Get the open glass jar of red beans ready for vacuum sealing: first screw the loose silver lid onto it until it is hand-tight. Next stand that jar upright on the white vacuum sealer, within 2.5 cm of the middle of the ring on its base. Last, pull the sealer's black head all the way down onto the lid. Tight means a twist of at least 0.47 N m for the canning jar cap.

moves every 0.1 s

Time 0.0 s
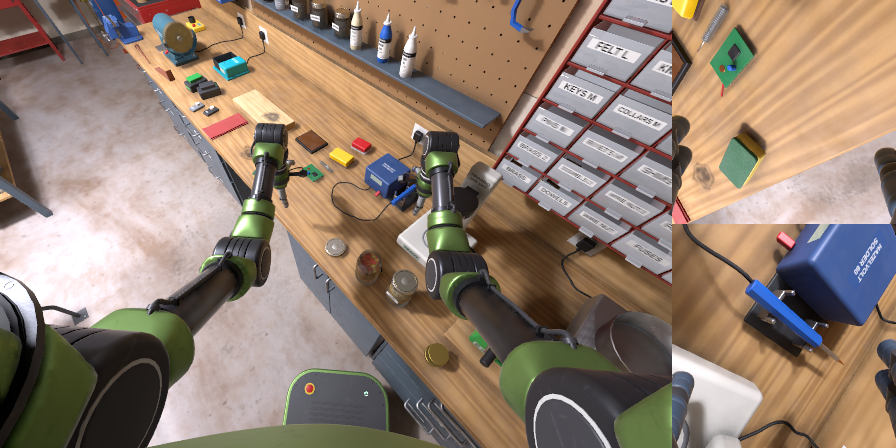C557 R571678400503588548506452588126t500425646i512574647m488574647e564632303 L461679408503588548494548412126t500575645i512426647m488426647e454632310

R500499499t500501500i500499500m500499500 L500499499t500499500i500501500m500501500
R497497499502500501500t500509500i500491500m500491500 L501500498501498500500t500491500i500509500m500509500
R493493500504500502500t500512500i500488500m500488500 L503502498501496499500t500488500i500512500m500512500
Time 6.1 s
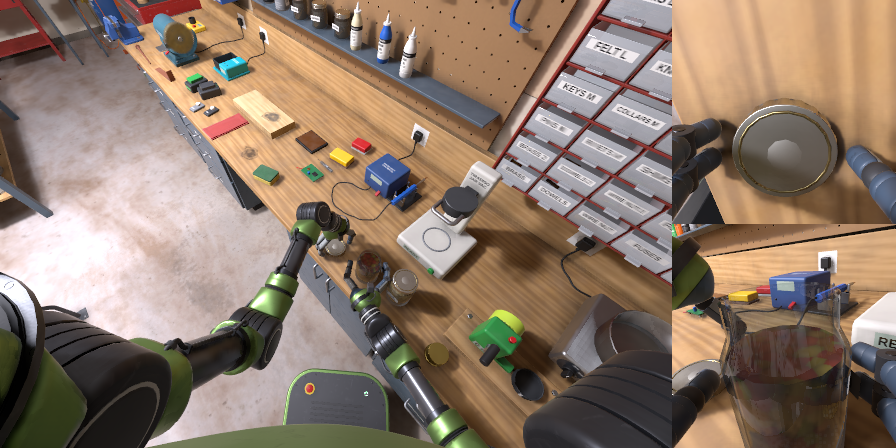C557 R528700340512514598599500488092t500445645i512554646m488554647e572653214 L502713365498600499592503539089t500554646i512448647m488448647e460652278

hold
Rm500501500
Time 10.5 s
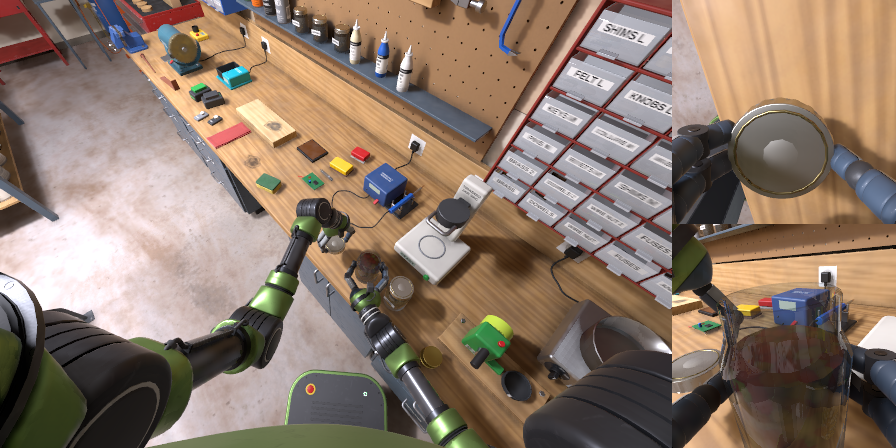C557 R527701341512514598599500488068t500459645i512545646m488545646e571653215 L502707367498600498591503542062t500539645i512459647m488459647e460652278

R483506527500496500500 L505443520500488501500
R475510539500495500500 L507444526499486502500
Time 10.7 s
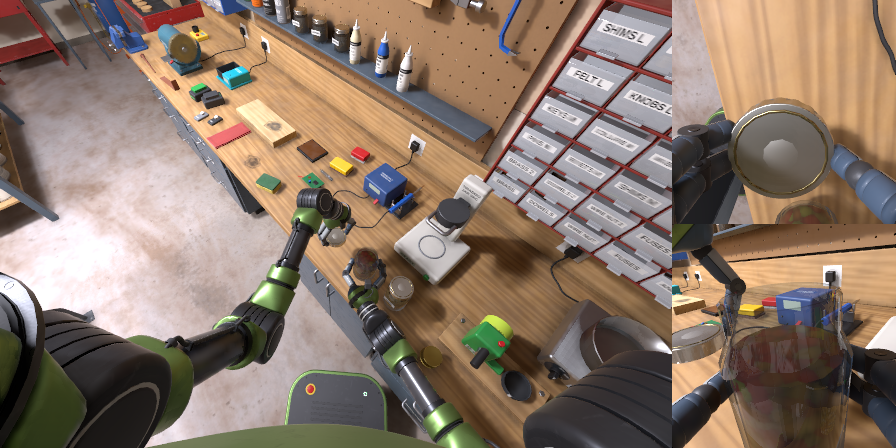C557 R525702344510514599599500490068t500459645i512545646m488545646e569654218 L503698370497600498588503547062t500539645i512459647m488459647e461651281

R471512549500493500500 L508453532499486502500
R469514554500493500500 L509462534499486501500
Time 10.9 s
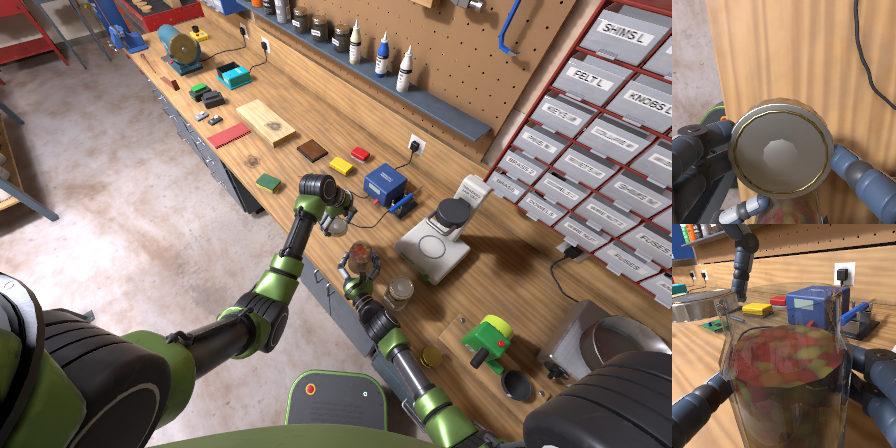C557 R521704352507513599600501493068t500459645i512545646m488545646e565656226 L504690375497600497584504554062t500539645i512459647m488460647e463648286

R470514556500492500500 L507475527499489501500
R471514557499493500500 L505484517500493501500
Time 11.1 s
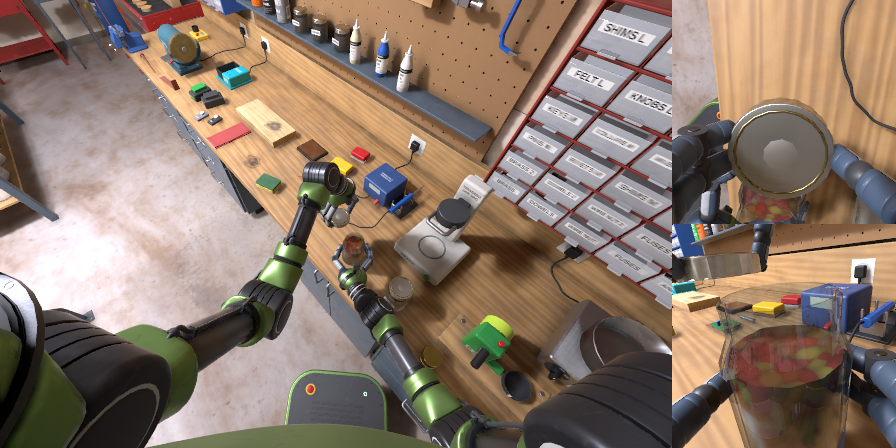C557 R516706361503513599600501497068t500459645i512545646m488545646e561657235 L506685380496600496580505560062t500539645i512459647m488460647e465645291

R474511555 L503494507
R477509550499497500500 L501501502
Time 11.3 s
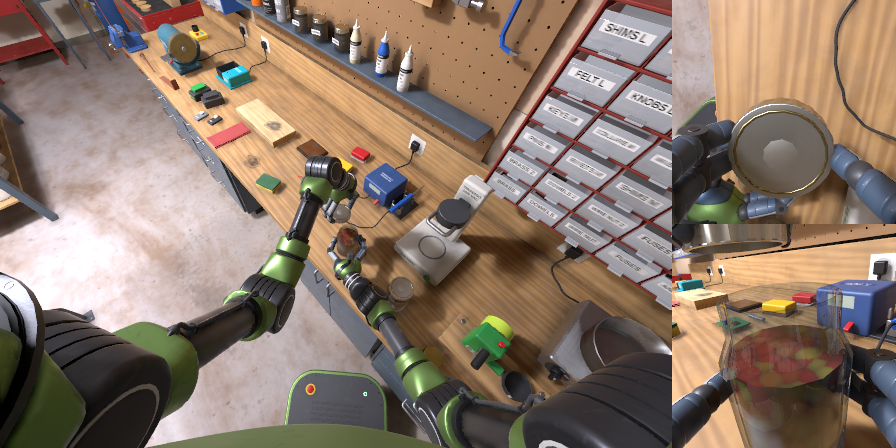C557 R511709370500513599600501500068t500459645i512545646m488545647e556657246 L506684382496600496578506562062t500539645i512459647m488460647e466644292

R483508538 L500511499
R489508526 L499518498
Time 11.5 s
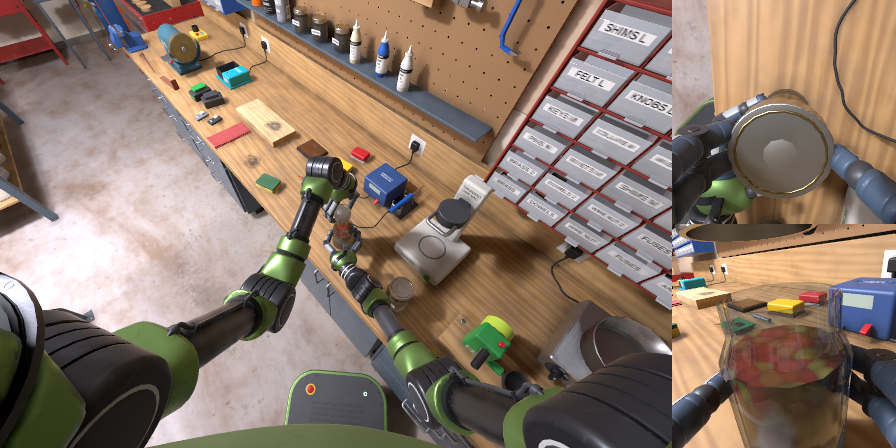C557 R508711378499514599600501501068t500459645i512545646m488545647e553656255 L507685382496600496578506563062t500539645i512459647m488460647e466644293

R494508513 L500522498
R498507505 L500520498
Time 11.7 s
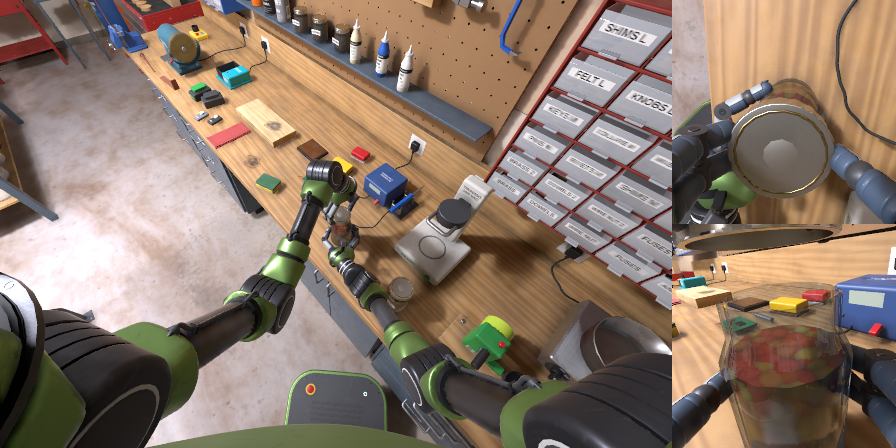C557 R507712381498514599600501502068t500459645i512545646m488545647e551655260 L507689382496600496578506563062t500539645i512459647m488460647e466644292

L500514498
L500508498
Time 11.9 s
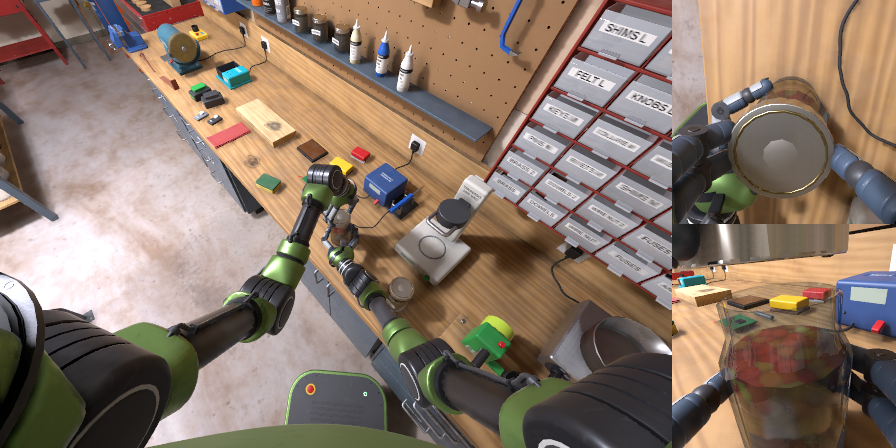C557 R507714382498514599600501502068t500459645i512545646m488545646e550654262 L507692382496600496578506563062t500539645i512459647m488460647e466644291

hold
hold
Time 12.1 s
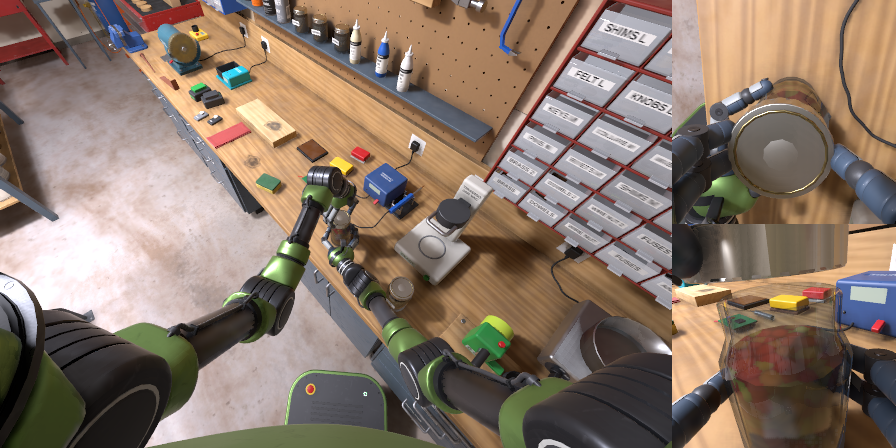C557 R506714382498514599600501502068t500459645i512545646m488545646e550654262 L507693382496600496578506563062t500539645i512459647m488460647e466644291

hold
hold
